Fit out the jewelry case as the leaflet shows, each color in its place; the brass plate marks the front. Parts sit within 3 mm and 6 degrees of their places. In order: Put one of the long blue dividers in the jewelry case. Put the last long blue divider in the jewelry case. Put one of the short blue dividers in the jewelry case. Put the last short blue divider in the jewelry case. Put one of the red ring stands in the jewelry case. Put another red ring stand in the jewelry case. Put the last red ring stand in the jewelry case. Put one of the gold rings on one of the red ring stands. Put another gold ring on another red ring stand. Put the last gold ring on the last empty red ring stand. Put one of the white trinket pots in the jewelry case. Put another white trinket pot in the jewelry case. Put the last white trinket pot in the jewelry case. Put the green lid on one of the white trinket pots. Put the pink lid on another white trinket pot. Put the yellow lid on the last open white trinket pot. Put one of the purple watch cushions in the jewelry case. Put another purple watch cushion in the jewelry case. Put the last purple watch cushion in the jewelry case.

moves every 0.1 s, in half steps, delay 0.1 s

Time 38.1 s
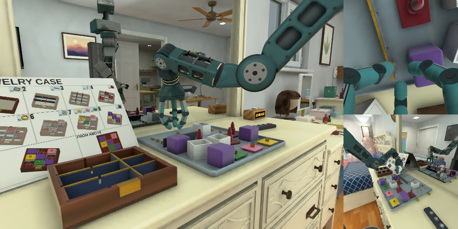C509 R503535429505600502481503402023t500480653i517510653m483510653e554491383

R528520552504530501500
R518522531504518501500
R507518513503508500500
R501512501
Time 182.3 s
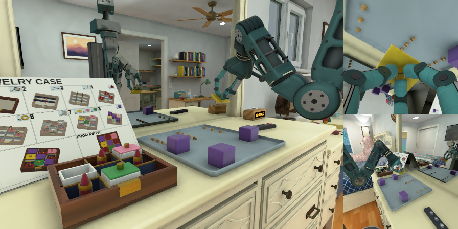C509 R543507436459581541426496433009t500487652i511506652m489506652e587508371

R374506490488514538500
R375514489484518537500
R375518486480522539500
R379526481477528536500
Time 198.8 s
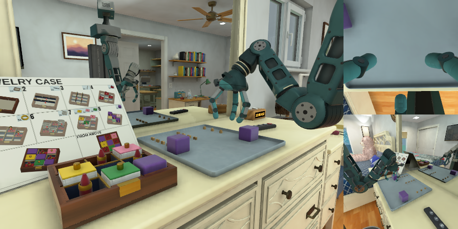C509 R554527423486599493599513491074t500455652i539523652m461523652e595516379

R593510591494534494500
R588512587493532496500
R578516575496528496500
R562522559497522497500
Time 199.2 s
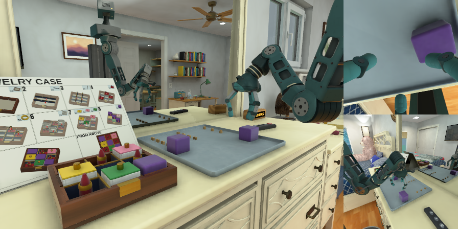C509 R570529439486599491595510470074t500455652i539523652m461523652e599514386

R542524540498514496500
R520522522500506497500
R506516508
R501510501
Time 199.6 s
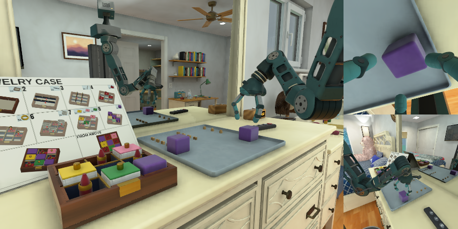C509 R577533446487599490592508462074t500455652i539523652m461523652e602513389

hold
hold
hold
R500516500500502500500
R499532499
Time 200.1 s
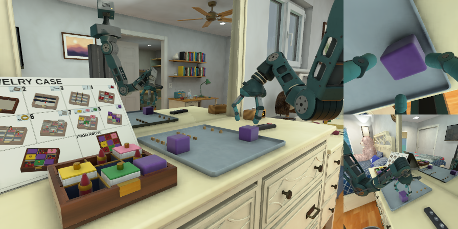C509 R578534446487599491592508462074t500455652i539523652m461523652e602514388

R499538499
R499534499t500502500i498499500m502499500
R500522500t500504500i496498500m504498500
R500512500
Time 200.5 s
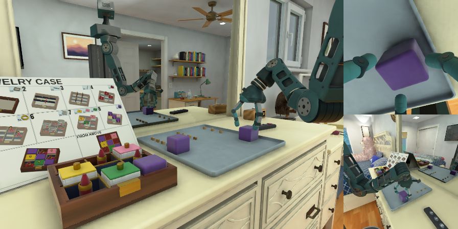C509 R577541446487599491592508462073t500456652i539523652m461523652e602515385

Rt500504500i496498500m504498500
Rt500504500i496498500m504498500
R500500500i496498500m504498500
Rt500500501i499499500m501499500
Rt500503500i495497499m505497499
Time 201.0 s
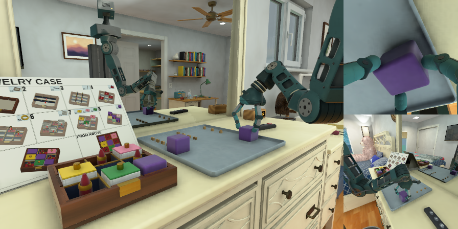C509 R577543446487599491592508462063t500460653i535520653m465520652e602515384

Rt500507498i490494497m509495497
Rt500509498i489493497m511493497
hold
R500498500
R500486500
R499474499
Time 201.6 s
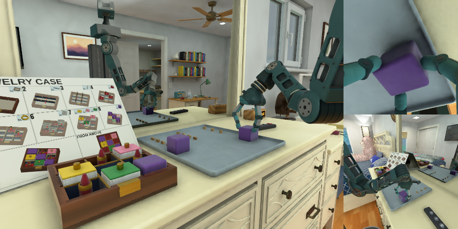C509 R577543446487599491592508462060t500462652i533519652m466519652e602515384

R492468500506494500500
R480470498510486501500
R462472497520472502500
R443474493530460504500
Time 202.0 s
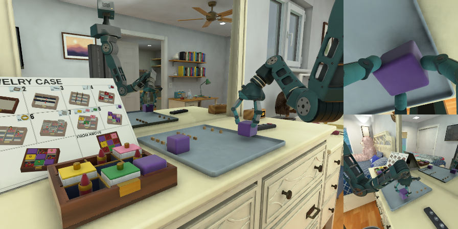C509 R575536446487599495594511468060t500462652i533519652m466519652e601514386

R428474489538448503500
R422474486543442505500
R419476486544438503500
R419478486544438500500
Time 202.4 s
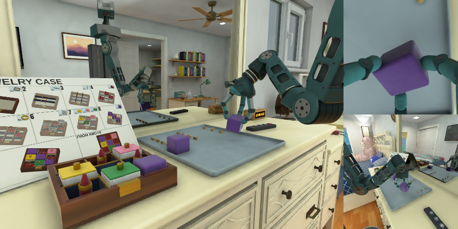C509 R562531444484598515599516504060t500462652i533519652m466519652e598515383

R419480486545438499500
R419484486544438498500
R419488486544440498500
R418490485544440495500
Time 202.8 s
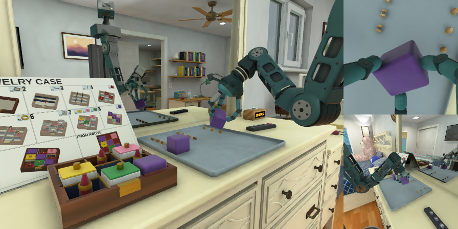C509 R544527442473589536586506550060t500462652i533519652m466519652e594516381

R416494481545438493500
R416494481545438493500
R416496478544438492500
R415496476544440492500
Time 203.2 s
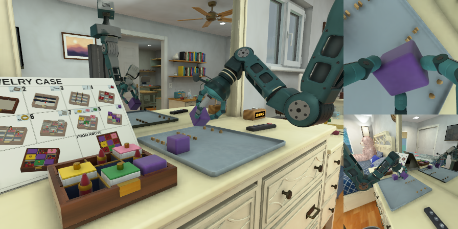C509 R526525439458577548556481580060t500462652i533519652m466519652e589515379

R414498471544440492500
R414498468544438492500
R416498464542438491500
R418500461542440491500
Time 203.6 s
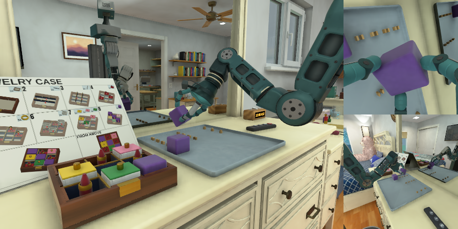C509 R506524432439563547511447584060t500462652i533519652m466519652e581514379

R418498458541440492500t500508498m509493498
R421498455542438491500m509493498
R423494451542438491500m509493498
R424496447542438491500i491494498m510493498
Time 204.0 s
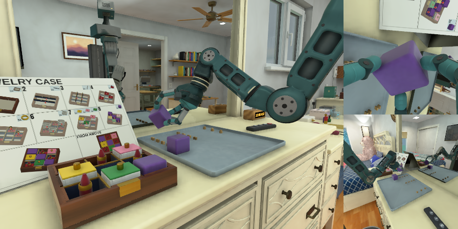C509 R490524424426556537478427565060t500462652i533519652m466519652e575512379

R425494445541438492500m510493498
R429492444541438492500m510493498
R434490442541438492500m509493497
R436488439544438492500m509493497
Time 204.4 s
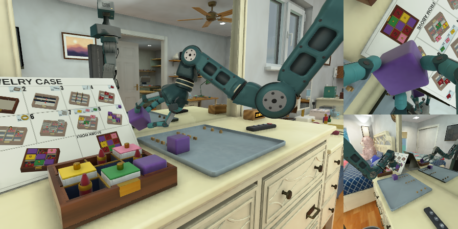C509 R475523412417552518453416525060t500462652i533519652m466519652e566508378

R438488438542438493500m509492497
R442486436542438493500m509492497
R448486439542438493500m509492497
R451484439542436493500m509492497
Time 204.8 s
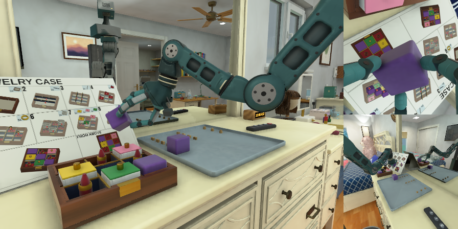C509 R460520397417555494449420470060t500462652i533519652m467519652e554502374

R455484440542436493500m509492497
R458484440542436493500m509492497
R462488441542434493500m509492497
R466488446542434493500m509492497
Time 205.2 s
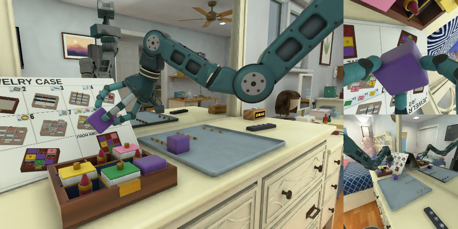C509 R452517385426563477466435432060t500462652i533519652m467519652e547497372

R469490448544434495500m509492497
R472492451544434495500m509492497
R478496457542434493500m509492497
R479498461542434493500m509492497
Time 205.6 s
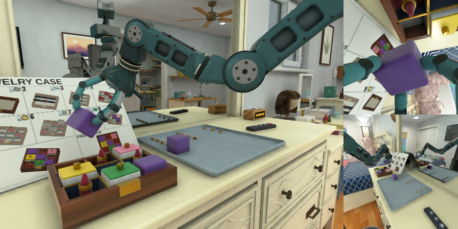C509 R445516373446577466509465407060t500462652i533519652m467519652e538489366

R481504465542434493500m509492497
R484508468542432491500m509492497
R485510469542432491500m509492497
R485514475541434492500m509492497
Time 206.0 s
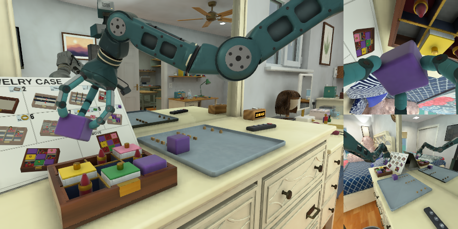C509 R442517366465588469547488413060t500462652i533519652m467519652e534484363

R488518478537436494500m509492497
R490520482534442494500m509492497
R491518486528452497500m509492497
R494516492523464497500i491494497m509492497
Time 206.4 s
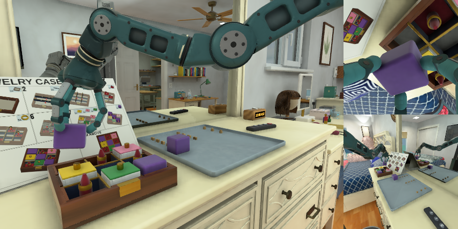C509 R440521362482597482581505442060t500462652i533519652m467519652e530478360

R497512494514476497500i492494497m509492497
R498510496508486500500i492494497m509491497
R500506500504494501500i492494498m509491497
Ri492494498m509491497
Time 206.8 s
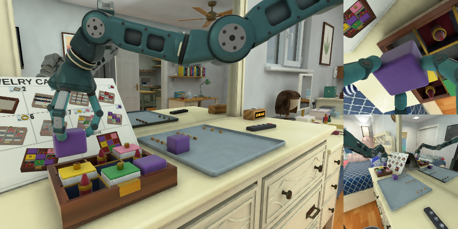C509 R439524360486599491592509461060t500462652i533519652m467519652e529477358

R500500500i492494498m509491497
Ri492494498m509491497
R500502500499500499500i492494498m509491497
R501508501499498499500i492494498m509491497
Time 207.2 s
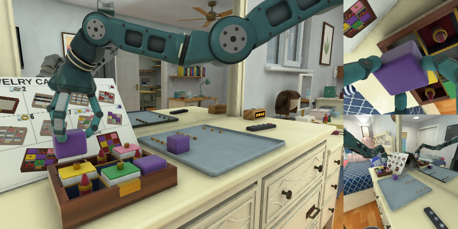C509 R439524361486599491592509461060t500462652i533519652m467519652e529477358

R500518503499496499500i492494498m509491497
R501528501i492494498m509491497
R500528500i492494498m509491497
R500526500i492494498m509491497
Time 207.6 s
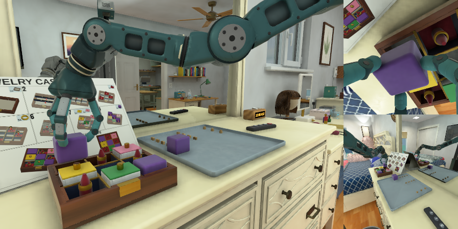C509 R439528361487599490592508463060t500462652i533519652m467519652e528477359

R500524500i492494498m509491497
R500524500i492494498m509491497
R501526499i492494498m509491497
R500526500i492494498m509491497
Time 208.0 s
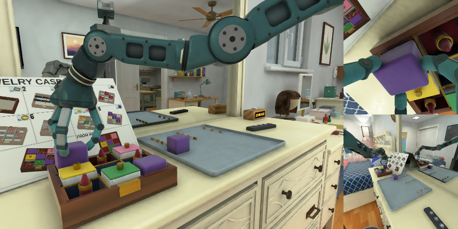C509 R439533361487599490592508463060t500462652i533519652m467519652e529477359

R500526500i492495498m509491497
R500518500i492495498m509491497
R500510500t500509497i493495498m509491497
R500504500i493495498m509491497
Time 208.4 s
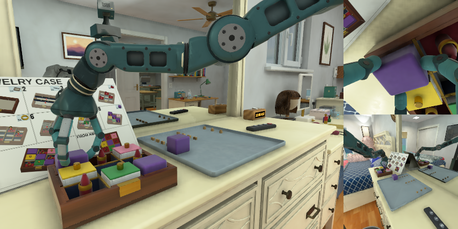C509 R439538361487599490592508463060t500462652i533519652m467519652e528476359

Ri493495498m508491497
Ri493495498m508491497
Ri493495498m508491497
Rt500508498i493495498m508491497
Ri493495498m508491497
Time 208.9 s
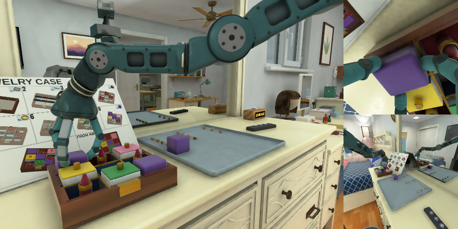C509 R439538361487599490592508463060t500462652i533519652m466519652e528476359

Rt500504499i496497499m504495499
R500500500t500501500i500500501m500500501
R500498500t500499500i501500500m499500500
R500496500t500499500i501501500m499501500
R500488500t500498500i502501500m498501500
R500476500t500497500i503502500m498501500
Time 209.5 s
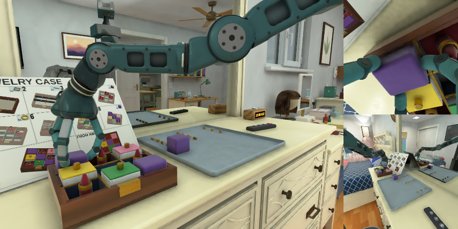C509 R439538361487599490592508463064t500460652i534520652m465520652e528477359

R503466503m498501500
R510462507499502499500i502501500
R527464521498510496500t500497500i503502500m498501500
R549468541500520494500m498501500
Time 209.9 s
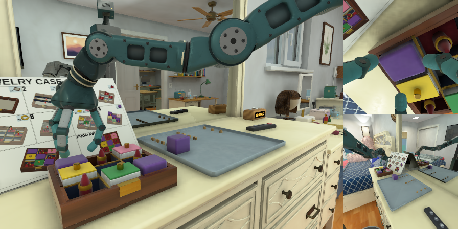C509 R440531362488599490592508461069t500457652i537521653m463522652e530480359

R572478561501530493500
R589484574500538492500t500499501
R601490580498542490500
R602496584500544489500
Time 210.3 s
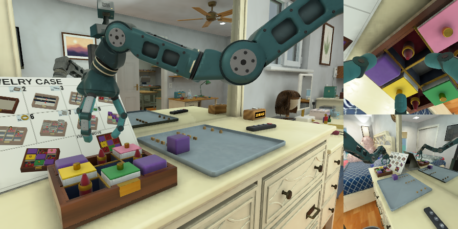C509 R453527372489599492583505445073t500455652i539523652m461522652e537489362

R601500583501546490500
R599500581501548490500
R598504580501548490500
R598506580503548489500
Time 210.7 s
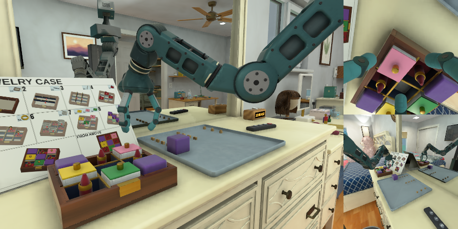C509 R474526389493600495561500421074t500455653i539523652m461522652e547498367

R597512578504548490500
R589518574503548491500
R578526563504542493500
R562532551503532494500
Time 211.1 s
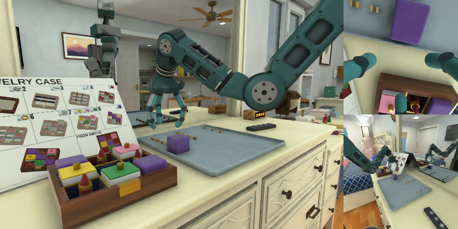C509 R494528405497600498531499405074t500455653i539523652m461522652e556504372

R540534533501522496500
R517528517
R506520506501504499500
hold
